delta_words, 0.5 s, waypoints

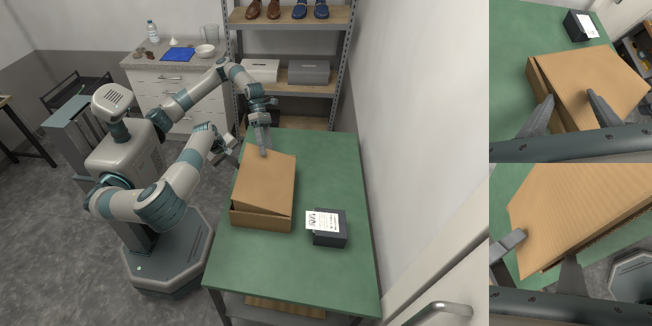R -81 805 778, 35 90 25, -73 43 -52, 0. L 44 791 840, 16 74 -66, -44 -54 -71, 71. Base. Camera 929, -5 71 70, 100 7 0

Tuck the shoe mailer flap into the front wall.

R left 21 up 27 near 12 tipaway 0 L down 15 away 21 tipaway 1 cw 3 tipright 2 close 1 B500500500
